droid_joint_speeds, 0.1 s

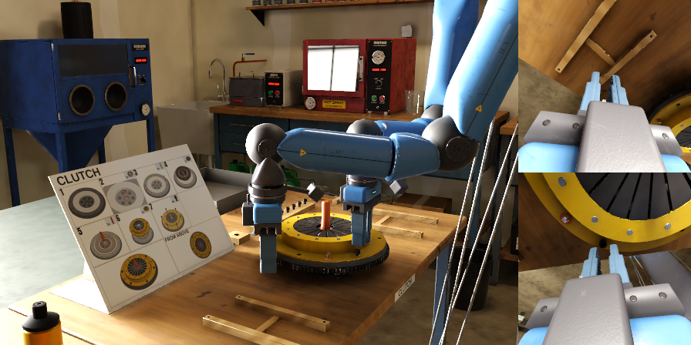R joints -46 1 97 0 -98 77, 333 44 924, 0 0 -100, -52 -86 0, 18. L joints 2 16 82 0 -97 -2, 532 233 944, 0 0 -100, 0 -100 0, 17. Torso joints 839. Base. Camera 516 1194 1343, 3 -97 -23, -100 -3 -1

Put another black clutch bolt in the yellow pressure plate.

[0.40, -0.32, 0.60, 0.00, -0.28, -0.40, 0.81, -0.01, 0.00, 0.01, 0.00, -0.01, 0.01, 0.82, -0.001, 0.000, 0.000, 0.00]
